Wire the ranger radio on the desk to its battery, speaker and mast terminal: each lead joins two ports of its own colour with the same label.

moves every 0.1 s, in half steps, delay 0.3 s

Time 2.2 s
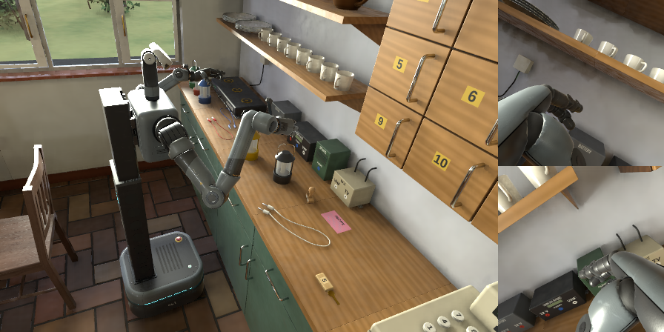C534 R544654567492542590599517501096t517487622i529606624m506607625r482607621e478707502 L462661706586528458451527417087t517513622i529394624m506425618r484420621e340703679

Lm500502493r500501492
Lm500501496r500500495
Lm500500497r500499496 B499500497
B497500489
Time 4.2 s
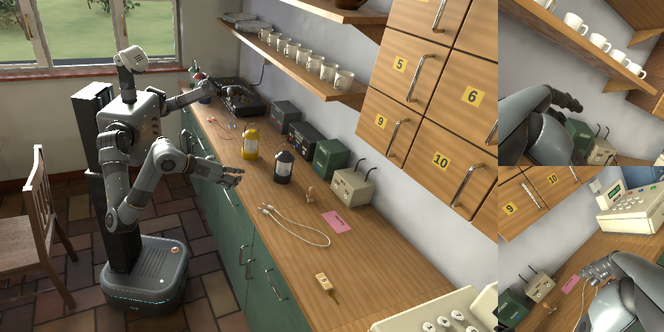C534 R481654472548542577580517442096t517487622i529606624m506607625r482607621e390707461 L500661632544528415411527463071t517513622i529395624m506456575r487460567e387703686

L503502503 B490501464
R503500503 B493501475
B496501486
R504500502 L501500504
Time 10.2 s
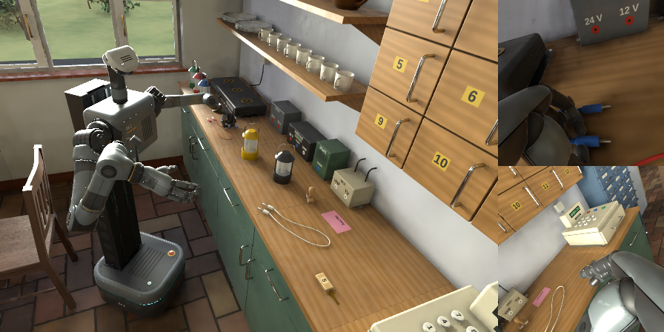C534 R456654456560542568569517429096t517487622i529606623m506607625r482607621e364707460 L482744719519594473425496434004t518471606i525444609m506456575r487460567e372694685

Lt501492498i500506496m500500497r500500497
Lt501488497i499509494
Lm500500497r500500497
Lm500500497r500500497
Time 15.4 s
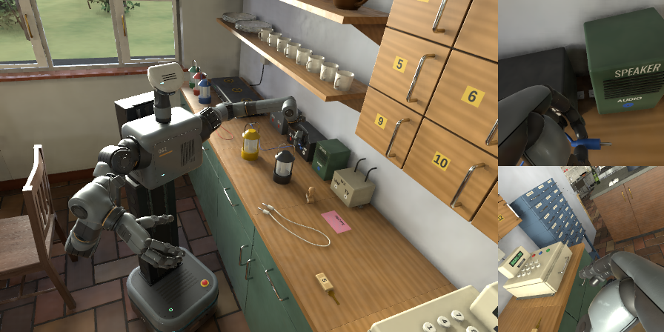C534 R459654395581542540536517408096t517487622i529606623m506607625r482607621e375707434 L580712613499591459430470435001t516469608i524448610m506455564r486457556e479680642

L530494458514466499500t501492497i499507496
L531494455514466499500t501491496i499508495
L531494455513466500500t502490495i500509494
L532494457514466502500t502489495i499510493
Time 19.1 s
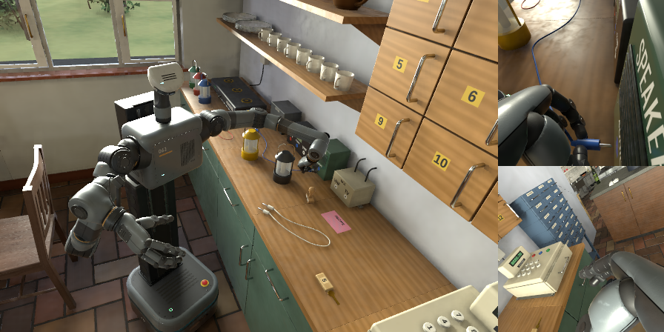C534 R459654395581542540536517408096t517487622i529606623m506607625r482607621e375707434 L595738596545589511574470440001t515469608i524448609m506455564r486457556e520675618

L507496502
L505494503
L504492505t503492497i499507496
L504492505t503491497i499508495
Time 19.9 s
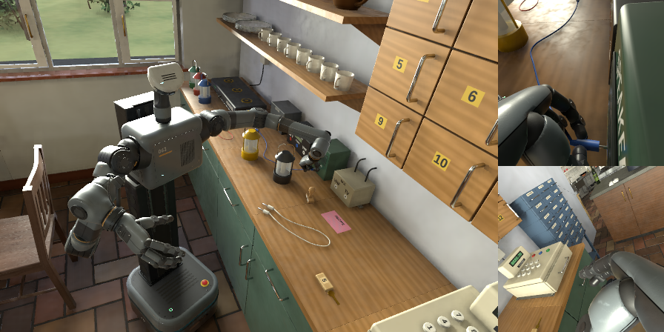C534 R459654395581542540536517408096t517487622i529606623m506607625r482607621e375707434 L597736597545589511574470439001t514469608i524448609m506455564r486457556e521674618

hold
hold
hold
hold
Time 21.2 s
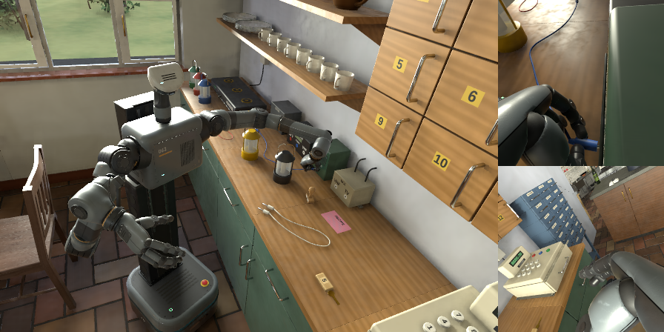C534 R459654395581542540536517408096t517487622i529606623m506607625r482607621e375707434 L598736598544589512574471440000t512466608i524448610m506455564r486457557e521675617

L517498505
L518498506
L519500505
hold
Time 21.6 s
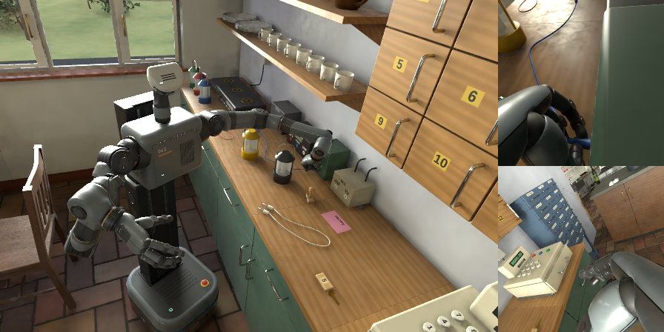C534 R459654395581542540536517408096t517487622i529606623m506607625r482607621e375707434 L600736598544589511574471440000t511465607i524448610m506455564r486457556e522675616

hold
hold
L506498501
L499498498
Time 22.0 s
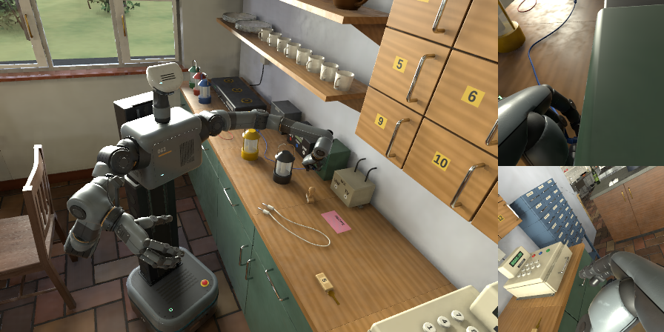C534 R458654395581542540536517408096t517487622i529606623m506607625r482607621e375707434 L600736598544589512574471440000t511464607i524448610m506455564r486457556e522675615

L497498500
L499498498500500500500
hold
Lt510477486i498524479
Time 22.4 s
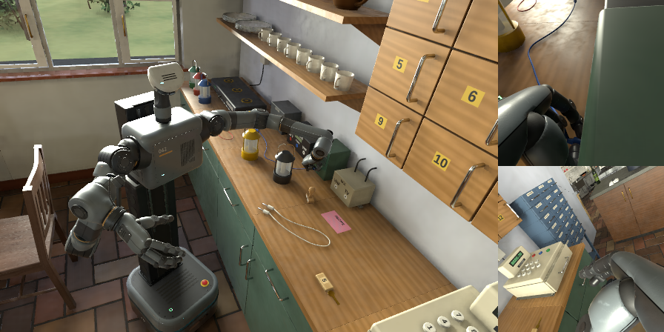C534 R459654395581542540536517408096t517487622i529606623m506607625r482607621e375707434 L600736598545589512574470440000t511465607i524448610m506455564r486457556e522675616

L499498498i498523480
L499496498t508484491i499515487m500501502r500501502
Lt506497498i500499495m500500506r500501505
L499494498t504508501i501486499m500501510r500504507
L499492498t504510501i502485498m500500509r500502507
L494486499t504511502i501486500m500500508r500500506e498498504
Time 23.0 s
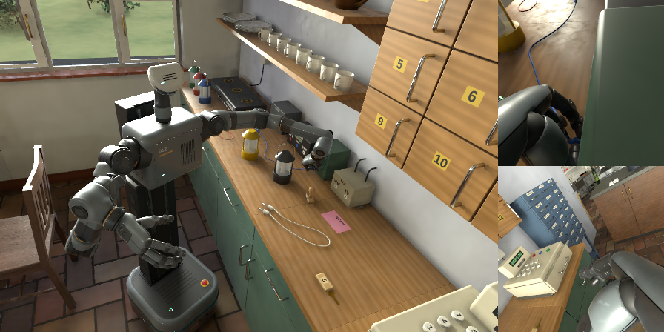C534 R459654395581542540536517408096t517487622i529606623m506607625r482607621e375707434 L600736598545589512574471440000t511465607i524448610m506455565r487458557e522675616

L489482499t502505500i500495500m500500505r500499504e492498509
L483476495m500500501e494478512
L480474491i500502500m500500499e494464512
L472474487t500499499m500500498e494460512
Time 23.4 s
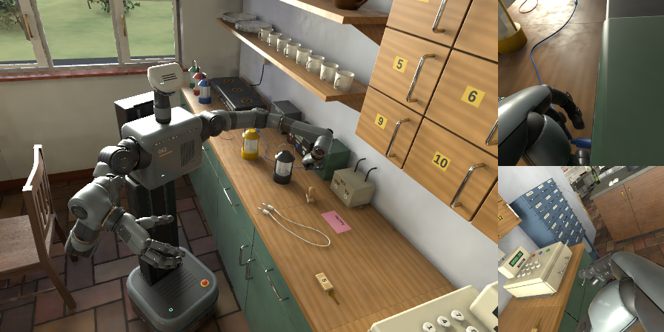C534 R459654395581542540536517408096t517487622i529606623m506607625r482607621e375707434 L599733598545589512574470440015t517475609i526432609m506456576r487460566e521674617

L469476487e491454515
L472484491e493462511
L481488492e497472505
hold
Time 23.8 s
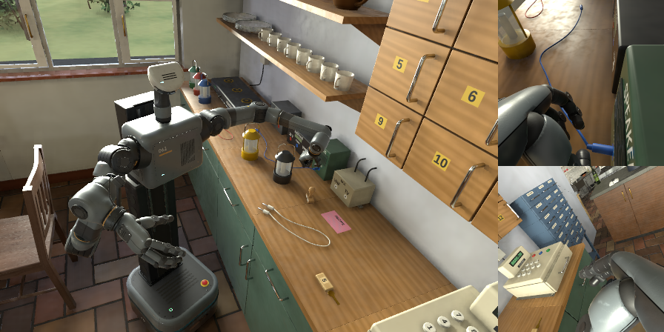C534 R459654395581542540536517408096t517487622i529606623m506607625r482607621e375707434 L593727596545588512574470440013t517474607i526433609m506456575r487460567e520665620

L497498500
hold
hold
L500500500
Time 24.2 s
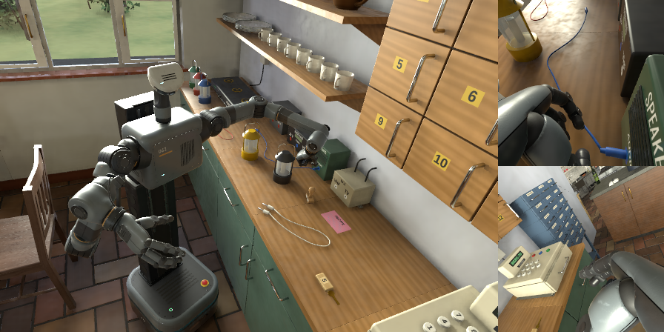C534 R459654395581542540536517408096t517487622i529606623m506607625r482607621e375707434 L591726595545588512574470440013t517474607i526433609m506456575r487460567e519661621

Rm500493500r500499500
Rm500467495r502480501
Rm500444474r504448488
Ri500499500m500447458r505437459
Rm500470460r503456448
Rm500490476r501483459
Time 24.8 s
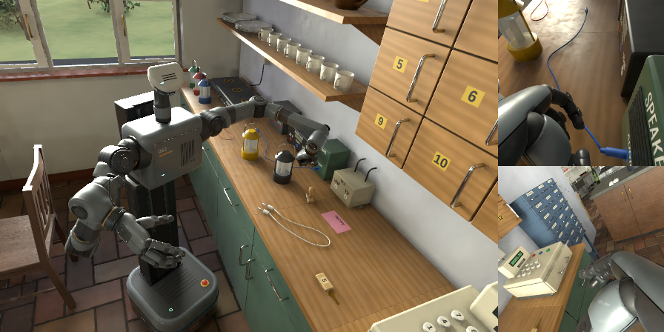C534 R459654395581542540536517408096t517487622i529606623m506597624r482603622e375707434 L591726595545589512574470440013t517474607i526433609m506456575r487460567e519661621

hold
Rm500499494r500499494
R499500498t500502501i499492502m500500496r500500497 L503498497500502500500
R491506495500504503500t500508502i499487502 L513488484503508500500
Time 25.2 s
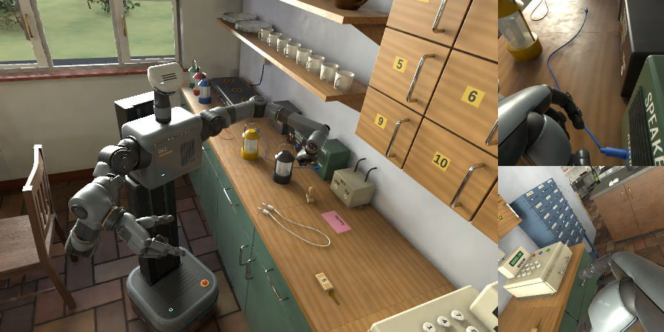C534 R459654395581542540536517408071t517487622i529605624m506545581r487540573e375707434 L591726595545589512574470440013t517474607i526433609m506456575r487460567e519661621

R483512488501508507500t500511502i499484499 L523476468503516500500
R475518482500512510500t500511501i499489495 L534466452506524501500
R466524476502516512500t500511498i499490489 L539458443507532499500
R460528473503518513500t500510493i499489486 L531458439506534501500e524494473
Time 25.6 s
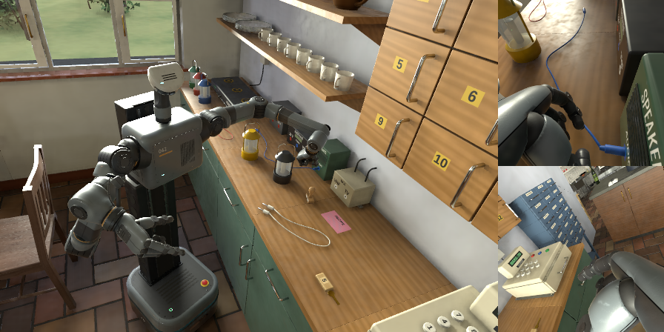C534 R458655394581544538534517408061t517492623i528595625m506544575r487540567e373707434 L593724592545589511571471436013t517474607i526433609m506456575r487460567e521662619

R459530471501518514500t500511487i499489489 L515464445506534501500e517480479
R459530474500520516500t500511486i499490494 L497470451503536500500e505478496
R459530474501520514500t500511490i499490498 L481474457503536500500e492480509
R459530474501520514500t500511495i499495500 L472478459500536500500
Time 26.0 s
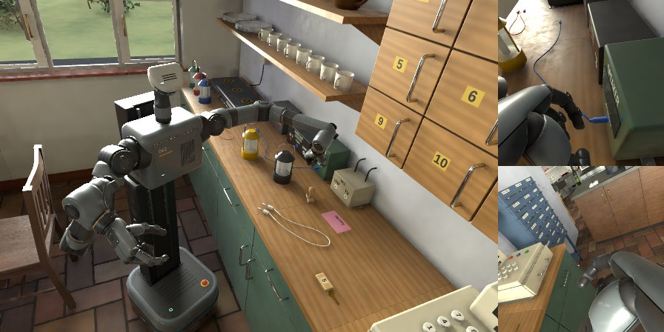C534 R450661389581551529521521405038t517506620i527579612m506544575r487540567e368707436 L600715579546589503554475420013t517474607i526433609m506456575r487460567e526661612

R457534473501520514500t500510498i500495500 L469480458500536500500
R456536471501520514500t500504499 L469478458501534502500
R455540472504520515500 L469480458501534502500
R454540475503520513500t500501500 L470478460501536502500
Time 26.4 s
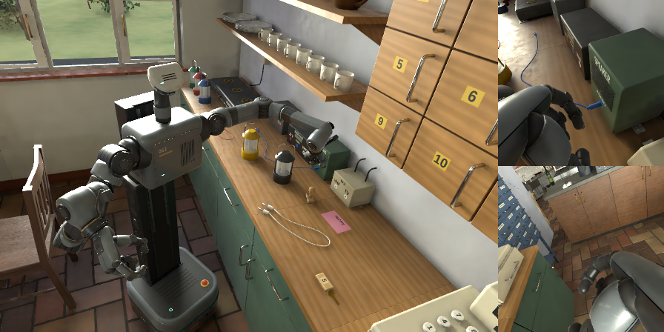C534 R442667383579558519506523403022t517518608i526569609m506544575r487540567e363707438 L596710570546589493533476409013t517474607i526433609m506456575r487460567e525658614

R454542475503520513500t500502500 L469478458501536502500
R454542475503520513500t500501500 L469480458501536502500
R454542475503520513500t500502499i500496498m500500499r500500499 L469478458501536502500
R457544475504520512500t500501500i500500499m500500501r500500501 L470480460501534502500
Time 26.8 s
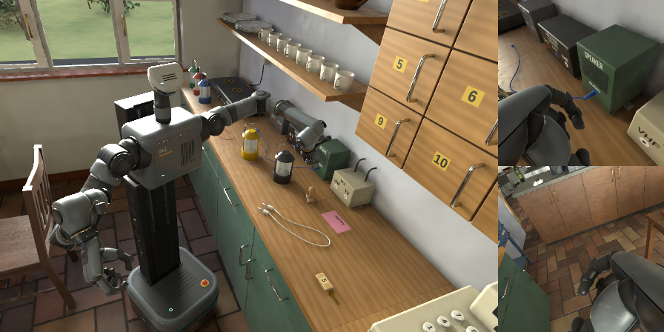C534 R430677376574567507486525404015t517523608i526567609m506544575r487540567e357708443 L588705560541589481504477403013t517474607i526433609m506456575r487460567e521649616

R457542475504520512500i500501500m500500501r500500501 L472480459500536500500
R458538480502520512500i500502501r500500501 L471478457498536501500
R459536484500522513500 L469478458501534502500
R461532490500522513500m500500499 L466474458501536502500
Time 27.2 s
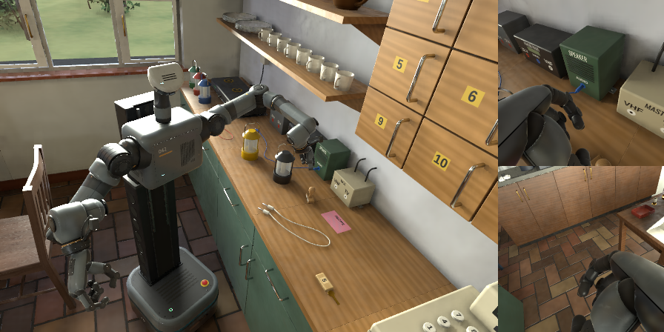C534 R421686371569573499471526408012t517525607i526565608m506544574r487540566e354708446 L582701551536589473481478404013t517474607i526433609m506456575r487460567e520644617

R465528495500520513500 L463470458503534500500
R469524499497520513500 L449456459503528497500e470438488
R472520500497522513500 L436442462503522497500e462428487
R470520501500522513500 L428432471505514496500
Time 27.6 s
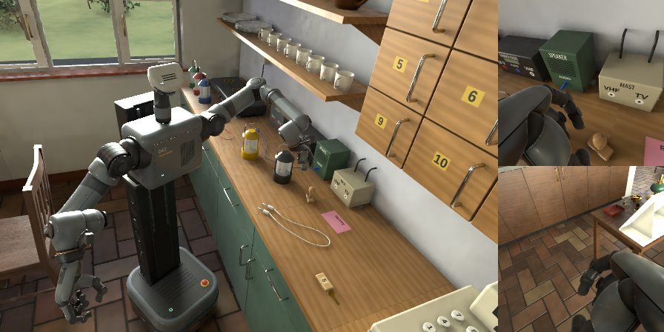C534 R411694367561579489455524414013t517526608i526567609m506544575r487540567e350709450 L575696542526590465456479413013t517474607i526433609m506456575r487460567e516634616

R470520501500520513500 L429430475506508495500
R473520504500520513500 L428432478506506495500
R474518503500520513500 L428434478505506496500
R476518502500520510500 L428432478505506496500
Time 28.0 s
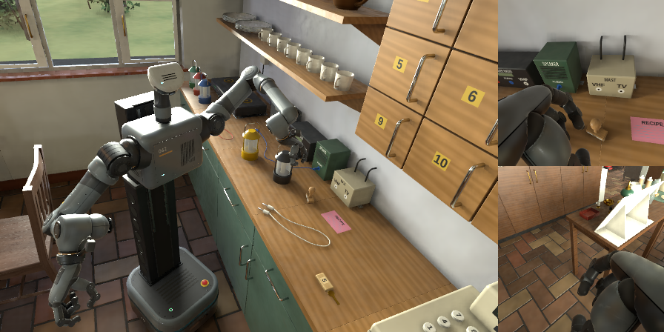C534 R404699367550584480439518423013t517526608i526567609m506544575r487540567e348708453 L561684534523590463441483421013t517474607i526433609m506456575r487460567e509622614

R476518502500518510500e490492500 L431434478507506497500e473466483
R480514501502514509500e490492500 L444446481506504498500
R487508500501508504500 L462462487503502497500
R496502501500504503500 L482480494
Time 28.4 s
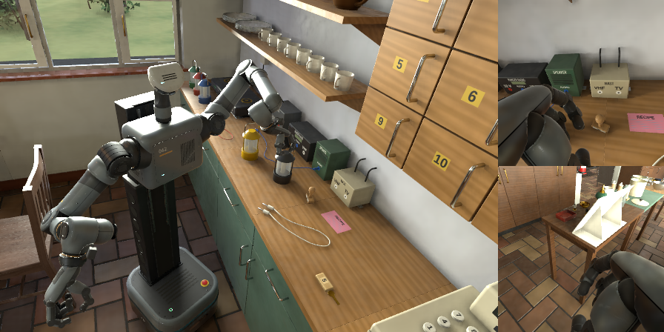C534 R398703367539588473427512433013t517526608i526567609m506544575r487540567e346708454 L545669529525591466437489423013t517474607i526433609m506456575r487460567e503615612

L497494500
hold
hold
B499500501
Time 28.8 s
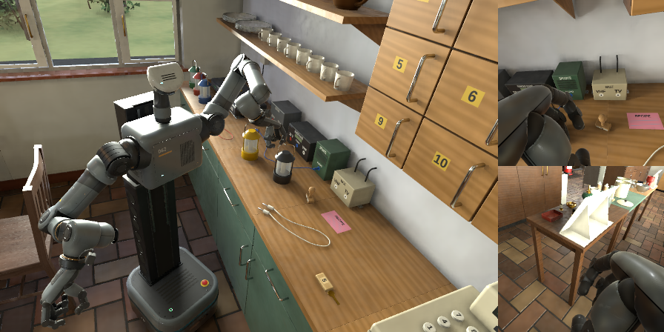C534 R394706367533590470422509439013t517526608i526567609m506544575r487540567e344707454 L536660526527591469435493425013t517474607i526433609m506456575r487460567e499610610

B491500511
R500500500 B477499528
R499496506 L495498509 B464498546
B455498555
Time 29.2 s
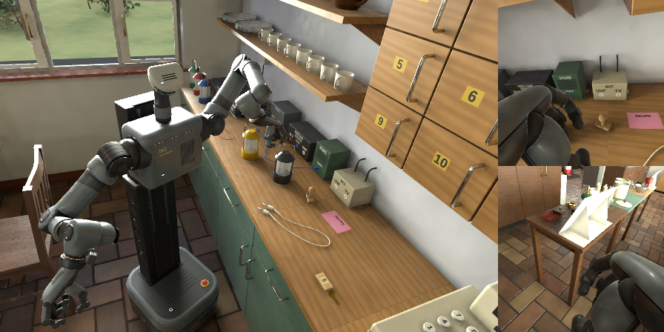C534 R395705368533590470421508439013t517526608i526567609m506544575r487540567e344707454 L536660527526591468435493425013t517474607i526433609m506456575r487460567e499610610

L492496512 B452498557
B457498551
B468499540
L507502489 B483499519
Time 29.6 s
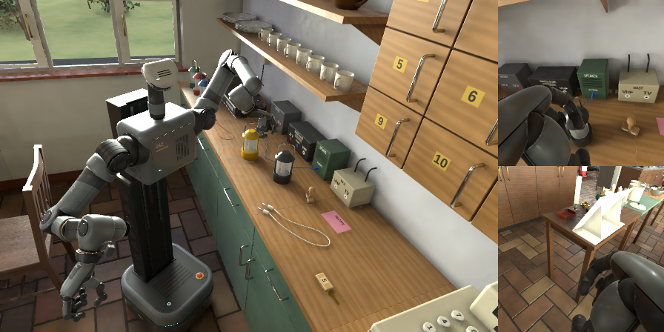C534 R407705378537590475431508428013t517526608i526567609m506544575r487540567e345707456 L524660556530591472446492416013t517474607i526433609m506456575r487460567e471610635

B495500505
R505506493 L511504491 B501500505
B502500514
R498498501 B502500525
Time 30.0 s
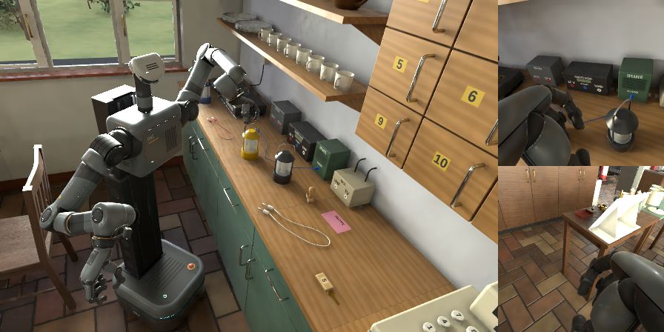C534 R414705386539589479439508421013t517526608i526567609m506544575r487540567e345707456 L512659575534591475455492411013t517474607i526433609m506456575r487460567e457610646

R499496506 L495498507 B502500534
B502500541
B502500547
B503500553
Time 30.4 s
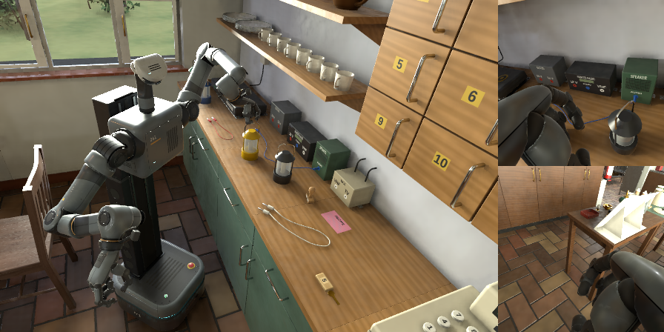C534 R423706386540590481443509419013t517526608i526567609m506544575r487540567e352707453 L513660579534591477460493409013t517474607i526433609m506456575r487460567e452610649

R502500499 L500500500 B503500559
B503500563
R500498503 L498500504 B503500568
B503500572
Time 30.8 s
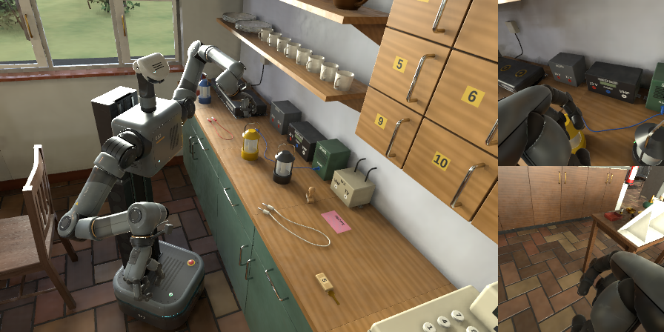C534 R451706392542590487456508411013t517526608i526567609m506544575r487540567e371707448 L510660597537591483474493404013t517474607i526433609m506456575r487460567e438610657

R501500502 B504500577
B504500579
B504500581
B504500582
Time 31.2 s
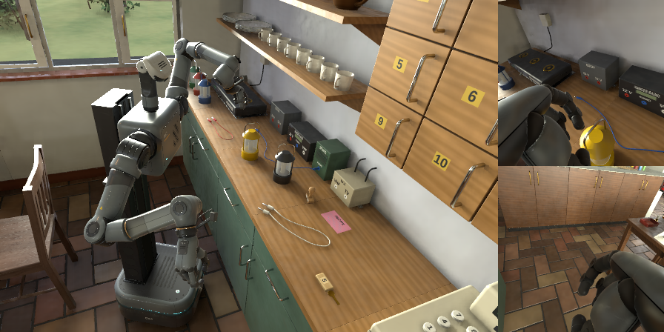C534 R481705405544590495473508404013t517526608i526567609m506544575r487540567e390707446 L502660617540591490492492401013t517474607i526433609m506456575r487460567e423610663

B504500583
B504500582
B504500582
B504500580
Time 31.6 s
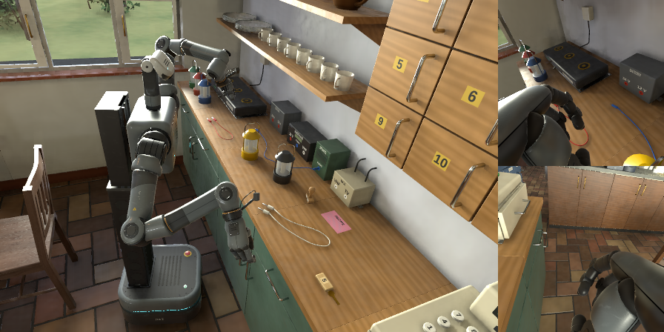C534 R518706431544590506497508400013t517526608i526567609m506544575r487540567e419707448 L486660642541591500516492402013t517474607i526433609m506456575r487460567e398611667

B504500577
B504500573
B504500569
B503500564
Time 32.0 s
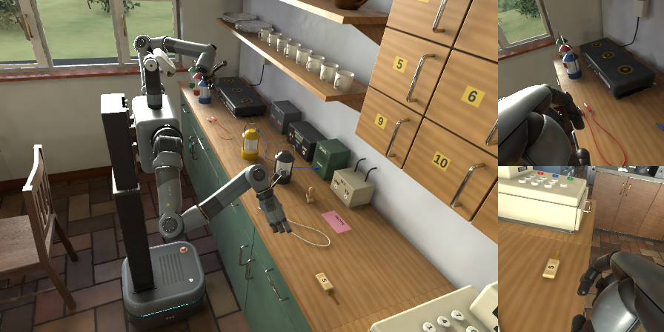C534 R547706466541590517521508403013t517526608i526567609m506544575r487540567e448707458 L464660662540591510540492409013t517474607i526433609m506456575r487460567e373611664

B503500559
B503500552
B503500545
R500500497 L502500499 B502500539
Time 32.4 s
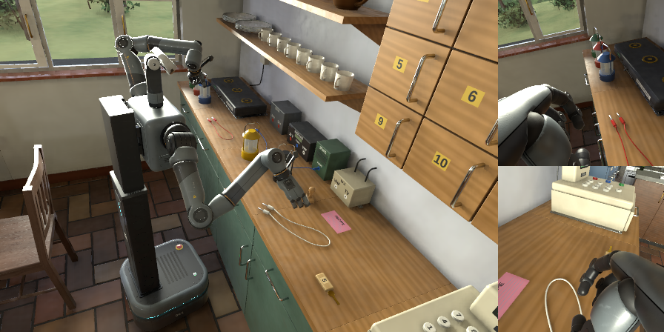C534 R566706505536590526544508410013t517526608i526567609m506544575r487540567e473707475 L440660676536591519560492421013t517474607i526433609m506456575r487460567e349611656

B501500532
B501500524
B501500516
R499500496 L503500500 B501500508
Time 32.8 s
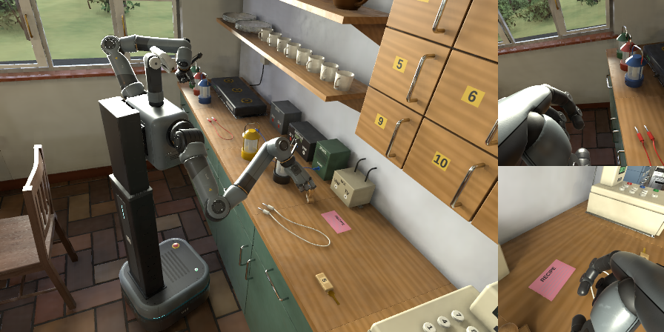C534 R573705528532590530555508417013t517526608i526567609m506544575r487540567e484707485 L425660681533591524570492429013t517474607i526433609m506456575r487460567e338610649

R500500497
hold
hold
hold
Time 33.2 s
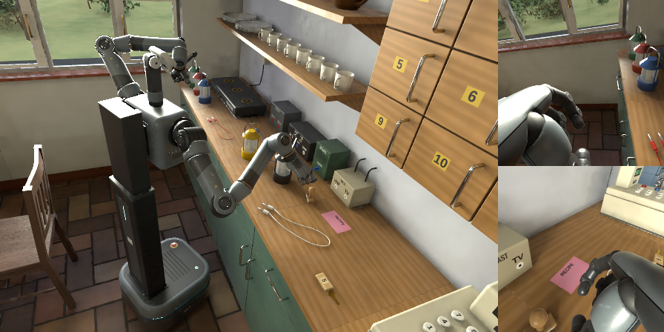C534 R574705535531590532559508420013t517526608i526567609m506544575r487540567e486707488 L420660682533591525573492432013t517474607i526433609m506456575r487460567e335610647

hold
hold
R509512505t500497500i500503500
R519528511t500491501i501509500
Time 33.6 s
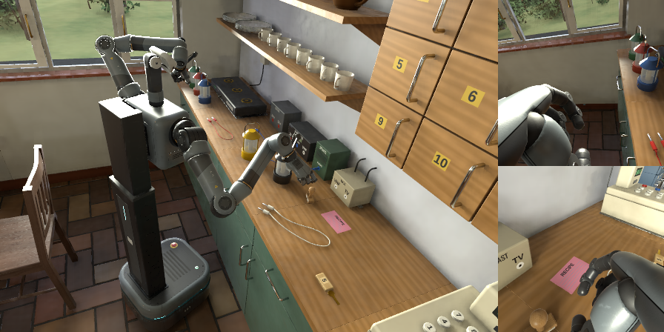C534 R574705535531590532559508420013t517526608i526567609m506544575r487540567e486707488 L420660682532591525573492432013t517474607i526433609m506456575r487460567e336610647

R527540514500502500500t500490500i501511500
R529546517t500492500i501508500
R525538516500502500500
R519526511t500499500
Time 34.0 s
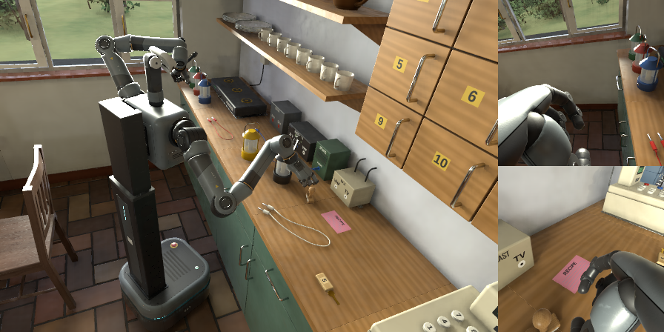C534 R577709536531590532558508419021t517520608i526572609m506544575r487540567e487707489 L420660682533591525573492432013t517474607i526433609m506456575r487460567e336610647

R508514504
hold
R500500500
hold
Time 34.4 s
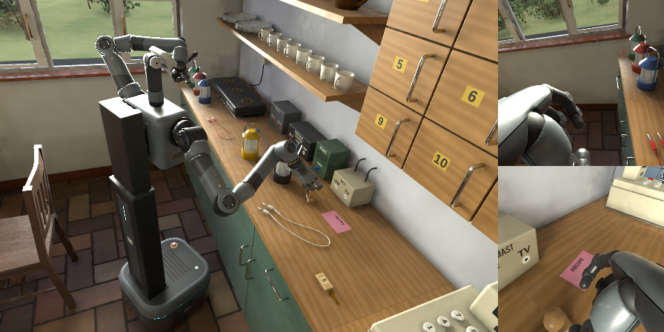C534 R582717539531590531557508419029t517515608i527578609m506544575r487540567e489708491 L420660682532591525573492432013t517474607i526433609m506456575r487460567e336610647

R501502502
R510512510
R519524521e513498510
R523530525e516498513
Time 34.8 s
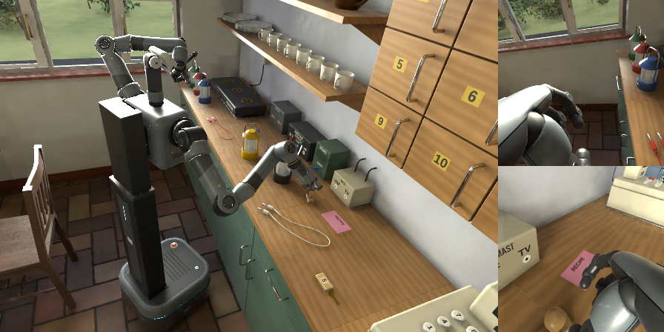C534 R582717539531590531557508419029t517515608i527578609m506544575r487540567e489708492 L420660682532591525573492432013t517474607i526433609m506456575r487460567e336610647

R523534522502502499500e511504514
R514534514
R505534506
R500530500
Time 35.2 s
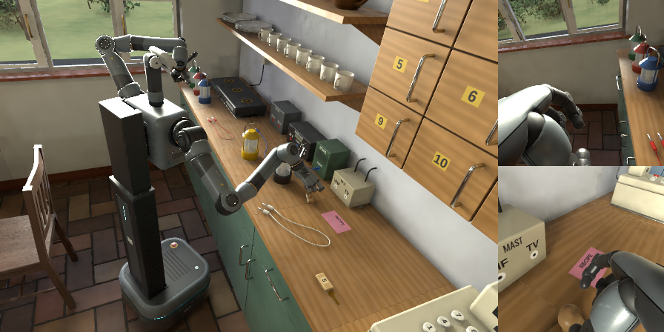C534 R587724544531590531557509418029t517515608i527578609m506544575r487540567e492708495 L420660682532591525573493432013t517474607i526433609m506456575r487460567e336610647

R499524498
R498514501
hold
hold
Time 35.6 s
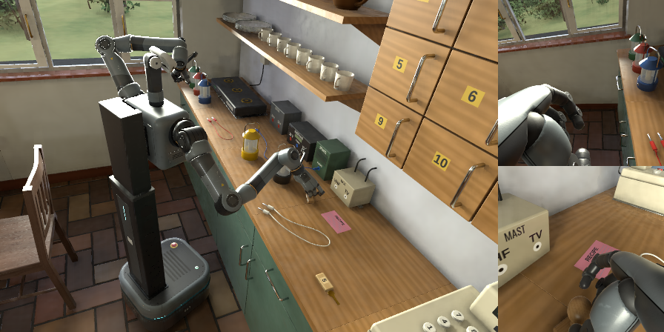C534 R588730545531590531557509418029t517515608i527578609m506544575r487540567e491710495 L420660682533591525573492432013t517474607i526433609m506456575r487460567e336610647

hold
R499500498t500506500i499495500
Rt500511500i499489500
Rt500511500i499488500
Rt500509500i499488500
